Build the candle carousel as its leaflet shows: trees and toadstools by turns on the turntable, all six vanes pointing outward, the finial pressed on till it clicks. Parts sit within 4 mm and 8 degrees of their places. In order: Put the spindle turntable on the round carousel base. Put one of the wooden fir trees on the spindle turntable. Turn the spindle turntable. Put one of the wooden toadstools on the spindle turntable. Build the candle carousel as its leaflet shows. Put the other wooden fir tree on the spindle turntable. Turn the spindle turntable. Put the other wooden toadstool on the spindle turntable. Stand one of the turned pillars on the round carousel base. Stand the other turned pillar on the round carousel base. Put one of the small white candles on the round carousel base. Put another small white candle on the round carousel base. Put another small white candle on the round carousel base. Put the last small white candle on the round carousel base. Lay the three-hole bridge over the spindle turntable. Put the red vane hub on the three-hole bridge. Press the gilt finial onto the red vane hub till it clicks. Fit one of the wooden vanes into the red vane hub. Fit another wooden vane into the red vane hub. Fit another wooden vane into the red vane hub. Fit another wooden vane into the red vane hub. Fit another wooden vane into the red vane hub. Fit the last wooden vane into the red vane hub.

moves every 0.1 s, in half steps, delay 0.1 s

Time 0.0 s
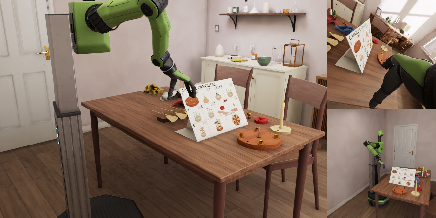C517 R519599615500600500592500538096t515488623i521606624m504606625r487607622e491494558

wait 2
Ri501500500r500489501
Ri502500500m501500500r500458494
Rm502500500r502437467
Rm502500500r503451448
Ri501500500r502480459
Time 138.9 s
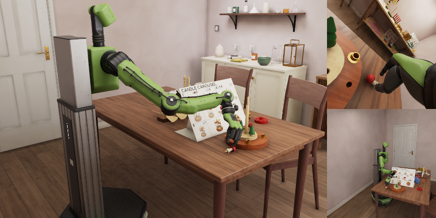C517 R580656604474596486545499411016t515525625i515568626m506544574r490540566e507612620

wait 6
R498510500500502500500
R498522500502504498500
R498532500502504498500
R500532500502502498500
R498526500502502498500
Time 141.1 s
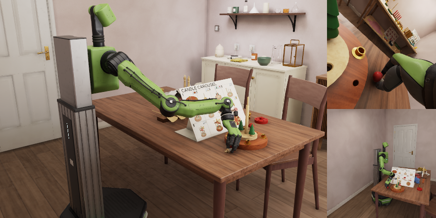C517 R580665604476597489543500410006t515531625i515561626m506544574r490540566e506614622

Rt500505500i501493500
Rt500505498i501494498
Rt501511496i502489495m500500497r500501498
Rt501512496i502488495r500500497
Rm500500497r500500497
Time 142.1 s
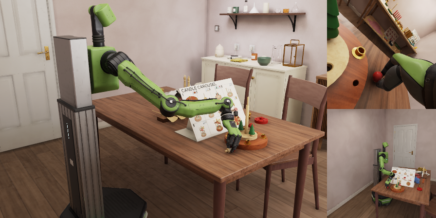C517 R580665604476596489543500410002t515534624i516558626m506544568r490540560e506614622

R500494500m500500497r500501499
R500486500
R500476500
R500468502498500500500r500501499
R500464502
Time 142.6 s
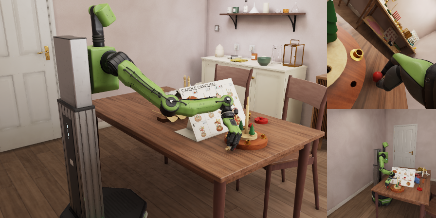C517 R580661604476596488543499410002t515534624i516558626m507544565r490541558e507613621

R500468500498500502500
R498478500
hold
R500498500
hold
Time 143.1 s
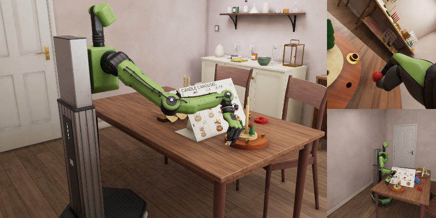C517 R580656604475596487543499410002t515534624i516558626m507544564r490542557e507612620

hold
hold
R500496500e500494500
R500482500e500482500
R498466500e500468500
R498454500e500458500
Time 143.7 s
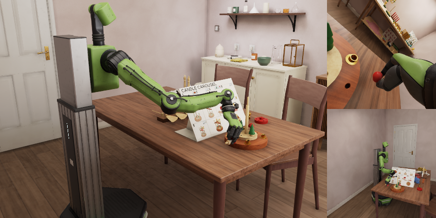C517 R580653604475596487543499410002t515534624i516558626m507544564r490542557e507610620

R498452500e500454500
R500458500e500456502
R500472500e500468502
hold
hold
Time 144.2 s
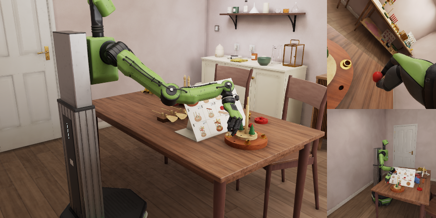C517 R580643604475596487543499410002t515534624i516558626m507544564r490542557e507599620

hold
hold
R505500507499498494500
R512502517500494488500
R517506522500490484500
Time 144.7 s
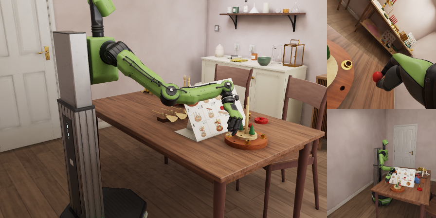C517 R581644605478597487544498410002t515534624i516558626m507544564r490542557e507599620

R521508523502488482500
R521510523501486478500
R524510525502486471500
R524512525504484469500
R525510521504484469500
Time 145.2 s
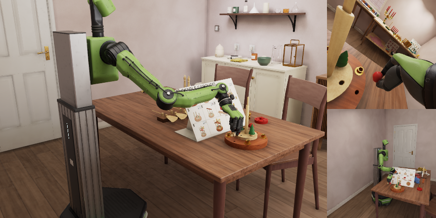C517 R587646611500599486553488416002t515534624i516558626m507544564r490542557e503603618

R523508519506484469500
R522506515508484469500
R520506513508482469500
R517506510510482470500
R515504508512482472500
